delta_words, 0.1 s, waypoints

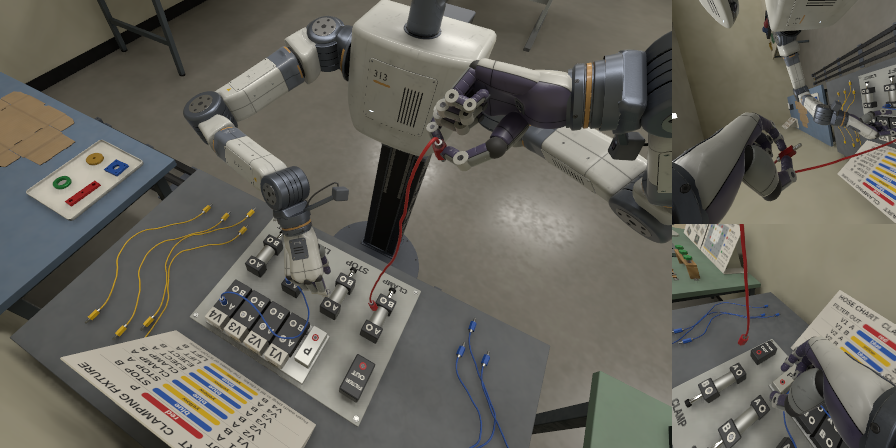R 3 680 323, 34 94 0, 0 0 -100, 21, tips 15 22 124, 15 71 125, 7 43 74, -10 40 66, -21 39 60. L 124 283 304, -77 57 -28, 34 0 -94, 2, tips 20 -33 107, 20 -57 108, 6 -45 62, -10 -43 56, -22 -42 51. Base. Camera 897, 3 82 57, 100 -3 0

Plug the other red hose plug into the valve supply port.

R ccw 1 open 1t500500500i499500500m500500500r500500499l501500500 L near 1 tipaway 0 close 2t500489495i501511493m500500500r500499499l501500500 B500500500
